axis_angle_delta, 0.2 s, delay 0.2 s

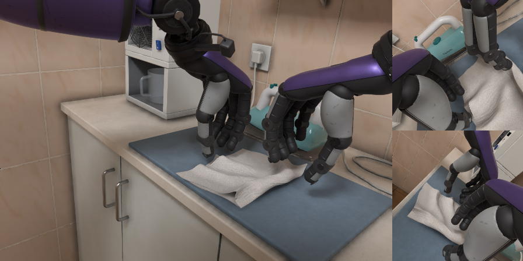R 760 -423 925, 8 7 -99, 73 68 11, 56, tips 26 41 218, 37 123 220, 7 123 219, -22 124 213, -48 128 191. L 872 -273 899, 0 2 -100, -78 62 1, 45, tips 27 -47 217, 36 -119 219, 7 -117 219, -22 -117 213, -48 -120 191. Camera 169 -255 1204, 93 5 -37, 8 -99 7

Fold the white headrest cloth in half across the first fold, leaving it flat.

right position: 0.0 0.1 0.0; rotation: -0.59 0.72 0.38 0.1; gripper: 5.6; thumb: 0.0 0.0 0.0; middle: 0.0 0.0 0.0; little: 0.0 0.0 0.0
left position: 0.1 0.1 -2.0; rotation: -0.48 -0.88 0.08 1.1; gripper: 2.9; thumb: 0.0 -0.9 -0.2; index: 0.0 0.5 -0.1; middle: 0.0 0.4 -0.1; ring: 0.0 0.1 0.0; little: 0.0 0.1 0.0
